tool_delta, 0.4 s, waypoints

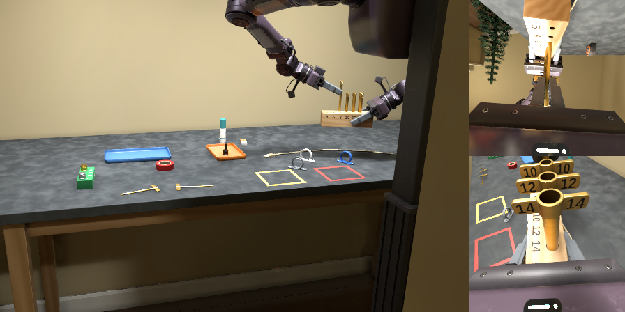R 438 402 1705, -84 53 6, 7 1 100, 50. L 377 300 1719, 90 43 -6, 7 0 100, 7. Base. Camera 543, 1 31 95, 100 -2 0

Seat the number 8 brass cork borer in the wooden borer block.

R501500499500501500490 L503499501500500500493 B500500500
